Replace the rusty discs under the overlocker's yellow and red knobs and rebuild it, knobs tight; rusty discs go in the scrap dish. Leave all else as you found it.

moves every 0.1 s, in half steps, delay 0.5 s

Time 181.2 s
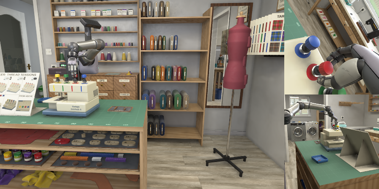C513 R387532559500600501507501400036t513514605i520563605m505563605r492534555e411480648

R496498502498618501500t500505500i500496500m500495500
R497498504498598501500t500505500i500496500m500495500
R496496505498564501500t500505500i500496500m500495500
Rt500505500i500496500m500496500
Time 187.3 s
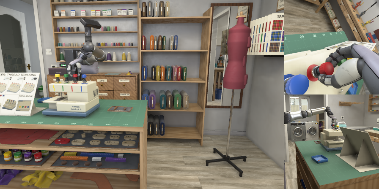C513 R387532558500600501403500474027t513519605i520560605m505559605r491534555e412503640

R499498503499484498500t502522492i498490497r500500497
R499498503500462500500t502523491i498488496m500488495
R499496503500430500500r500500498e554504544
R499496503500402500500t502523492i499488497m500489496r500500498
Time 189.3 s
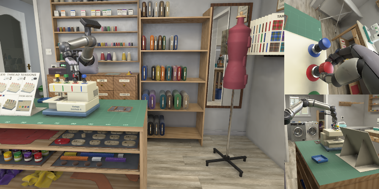C513 R387532558500600501574501433020t513523604i520556605m505555605r491536547e396474641

R500496504t499498500i500501500m501502500
Rt499497500i500502500m500503500
Rt500496500i500504500m500504500
Rt500494500i500506500m500507500r500499503
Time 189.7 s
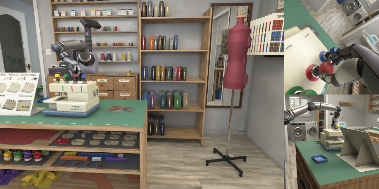C513 R387532558500600500600500490020t513523604i520557605m505555605r491536547e379484631

Ri500504500m500505500r500499504
Rr500499504
Rr500499505
hold
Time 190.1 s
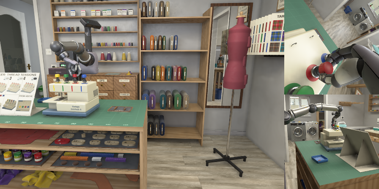C513 R387532558500600500600500499026t513520605i520559605m505558605r491536547e374489628

R500498504500508500500r500499503
R502498504500522500500
R502498504500552500500e556450529
R502498504500584500500r500500501
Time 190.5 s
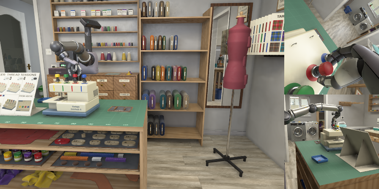C513 R387532558500600500600500499036t513515605i520564605m505564606r491535551e374489628

R500498504499608503500
R501498506499622503500e606448564
R500498504501628502500
R500500504500630500500
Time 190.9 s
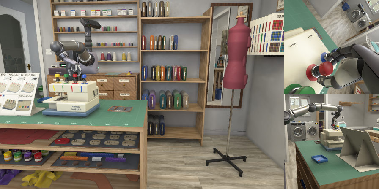C513 R387532558501600500600499492036t513515605i520564605m505564606r491533555e376487629

R499500503500630500500e609522558
R500500504500630500500
R501498502498630501500e601580538
R501498502498630501500
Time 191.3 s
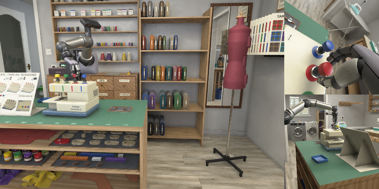C513 R387532558500600500577500436036t513515605i520564605m505564606r491533556e390476638

R501500502498630501500e561616504
R501500502498630501500
R500500500498632501500
R498498501498632501500t500502500m500499500e465568446
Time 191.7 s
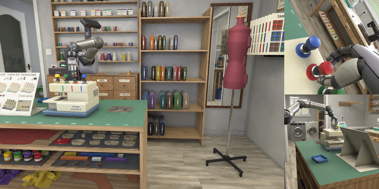C513 R387532559500600501511501401036t513515605i520564605m505564606r491533556e409477648

R496498502498620501500t500506500i500495500m500494500
R496498502498602501500
R497498504498570501500t500505500i500495500m500494500
R497496504498540501500t500505500i500495500m500495500
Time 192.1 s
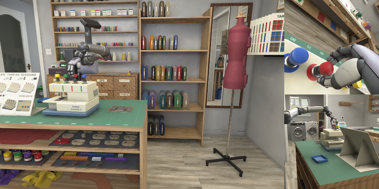C513 R387532559500600501441501420036t513515605i520564605m505564606r491533556e420494650

Rt500505499i500498500m500497499
Rt501518494i499493498m500492496r500501498
Rt503531486i498486495m499486493r500500497
Rt504532485i498485495m499484493
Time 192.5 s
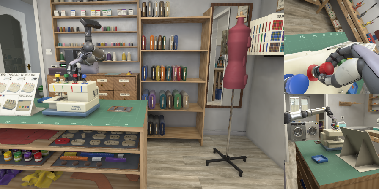C513 R387532558500600501404500473027t513520605i520559605m505559606r491533556e413503641

R497496504499494498500t503531486i498485495r500500498
R497496504499474498500t503529487r500500498
R497496504500450500500t503527489i499487496m500485494r500500498e544506538
R497496504500418500500t502523491i499490497m500489496r500500498
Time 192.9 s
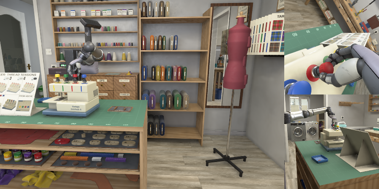C513 R387532558499600500401499485020t513523604i520556605m506556605r491534554e409502638

R497496504500394500500t500519494i499492498m500491497r500501498e556482556
R497496504500380500500t499515496i499494499m500493498r500501498
R497496504498376501500t499512497i500496499m500494498r500501498
R497498504496376502500t499509497i500497499m500495498r500501498e489402526
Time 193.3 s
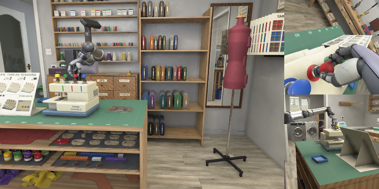C513 R387532558500600500403500477019t514524604i519555605m505555605r491534552e410502639

R497498504496376502500t499507498i500498499m500496499
R497496504497374504500t499506498m500497499e431394489
R497496504499374503500t499511497i499495499m500494498
R499498503498372501500t500518494i499492498m499490496e399436458
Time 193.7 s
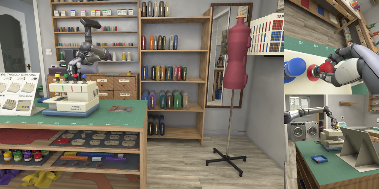C513 R387532558501600501433502426020t514523605i520555605m505556605r491535549e419499648

R498496501498372501500t501523492i498489497m499488495
R498496501497372499500
R498496501498372501500r500501500e393514434
R499496503500372500500t500522492m500489496
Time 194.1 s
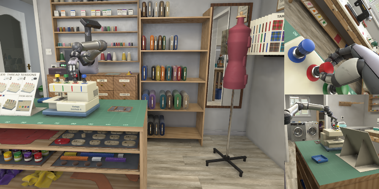C513 R387532559500600501498501400021t513523604i520556605m505556605r491536547e415482651

R499496503500376500500t499521493i499491498m500490497
R499496503500392500500t498519494i499492498m500491497
R499496503500416500500t499513496i500495498m500494497
R499498503498448501500t500504499i500498499m500498499
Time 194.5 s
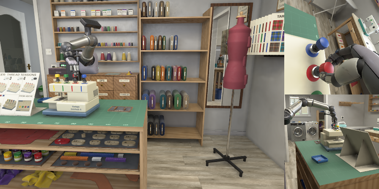C513 R387532558500600500566500425019t514523604i519555605m505555605r491536547e398473643

Rt500499500i500501500m500501500
R500496504t499498500i499502500m500502500
Rt498497500i499503500m500503500
R500498504501498502500t498496500i500504500m500505500
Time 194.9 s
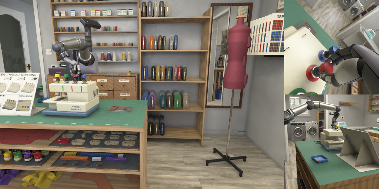C513 R387532558501600500599500483019t514523604i520555605m505555605r491536547e381481632

Rt498494500i500506500m500506500r500499504
Ri500504500r500498505
R500498504i500502500r500498506
Rt499499500
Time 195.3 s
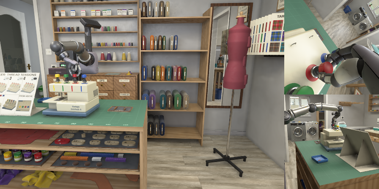C513 R387532558501600499600499499024t516521605i520558605m505557605r491536547e374487629

R500498504500504500500r500499503
R499498503500514500500
R501498502500532500500e533470516
R502498504500564500500
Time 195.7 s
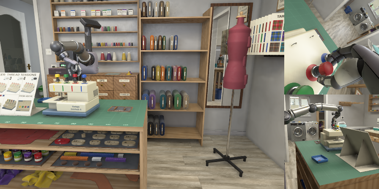C513 R387532558500600500600500500035t513515605i519563605m505563605r491535551e374488629

R502498504500594500500
R503498505500616500500e597432565
R501498506500626500500
R498498505501630502500
